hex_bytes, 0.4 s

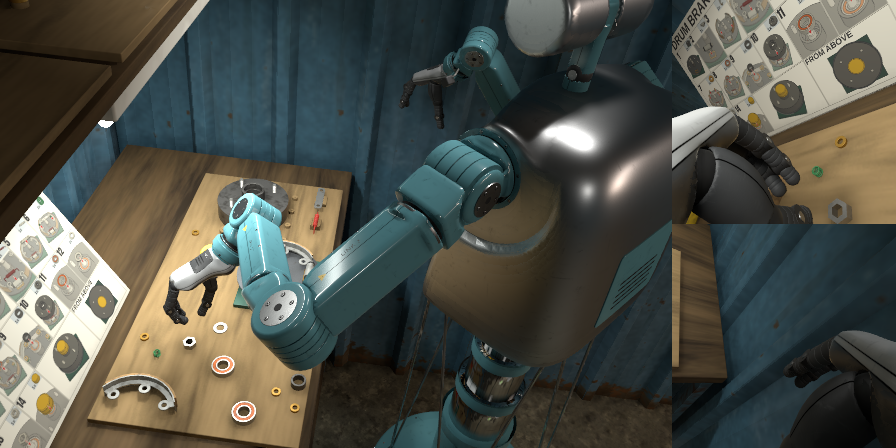R 253 709 1299, 0 100 0, -65 0 76, 96, tips 15 -12 123, 21 106 124, 4 106 125. L -198 860 782, -6 99 -10, 89 9 44, 19, tips 15 -30 124, 21 -64 125, 4 -64 125. Base. Camera 962, 5 63 77, 100 -7 0

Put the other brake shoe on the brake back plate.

8008008008008008000008008008008008008008008008005364AE90488E7E6277CB8800800800800800800800800800800800800
